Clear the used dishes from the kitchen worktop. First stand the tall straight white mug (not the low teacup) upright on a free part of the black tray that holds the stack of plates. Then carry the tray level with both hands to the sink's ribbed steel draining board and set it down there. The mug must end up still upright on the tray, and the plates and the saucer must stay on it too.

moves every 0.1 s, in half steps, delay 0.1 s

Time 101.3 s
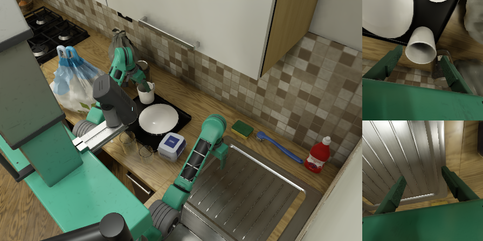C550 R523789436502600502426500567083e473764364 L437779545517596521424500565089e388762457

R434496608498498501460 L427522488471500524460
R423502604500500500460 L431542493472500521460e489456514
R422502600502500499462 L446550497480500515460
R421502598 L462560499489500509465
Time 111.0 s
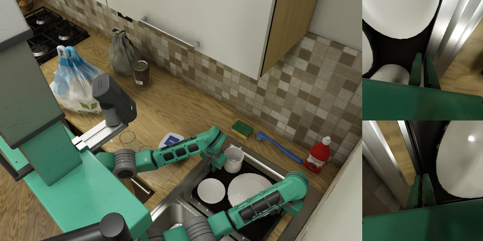C550 R589811382500600501425500566010e504771348 L523811435501600500425501566012e432769420

hold
R498502501 L497500499
R500482500499498498500 L500480500
R500456500 L500452500
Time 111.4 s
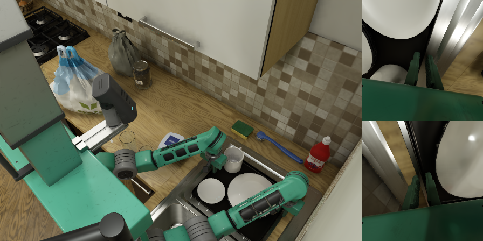C550 R589811382500600501425499566016e504771348 L523812434500600500424500566016e432769420

R499426503 L501422502
R501408502 L501406502
R501400502 L500402500
R500408500e508424503 L500408500e509468500
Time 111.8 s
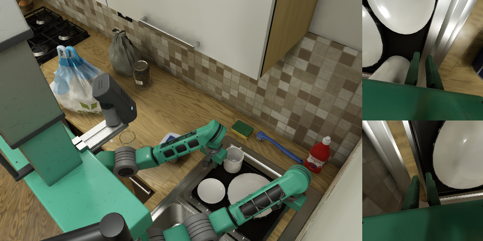C550 R589799382501600500424500566016e505765349 L523799435501600500424500566016e433764421

R500428500 L499430498
R499450498 L500450500
R500474500 L500472500499500503500
Re500476500 Le496470500
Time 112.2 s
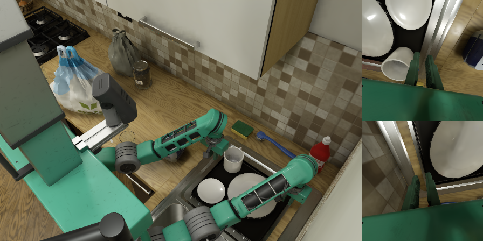C550 R589784382501600500424500566016e506754349 L523784434501600500424500566016e436757421

hold
hold
hold
hold
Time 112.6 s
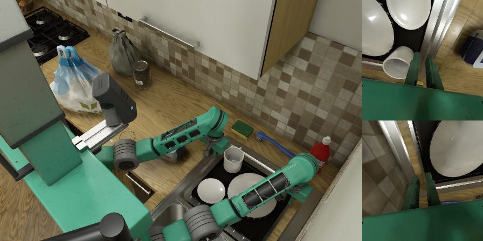C550 R589783382500600500424500566016e506752349 L523783435500600500424500566016e436753421

hold
hold
hold
hold
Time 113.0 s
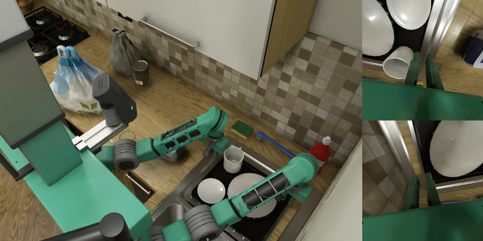C550 R589783382500600500424500566016e506752349 L523783435500600500424500566016e436753421

hold
hold
hold
hold
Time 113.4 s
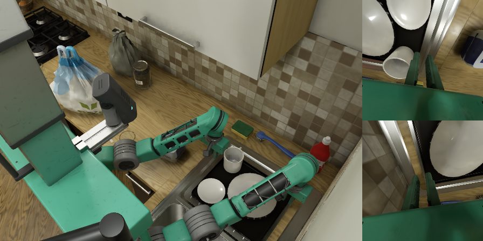C550 R589783382500600500425500566016e506752349 L523783435500600500424500566016e436753421

done
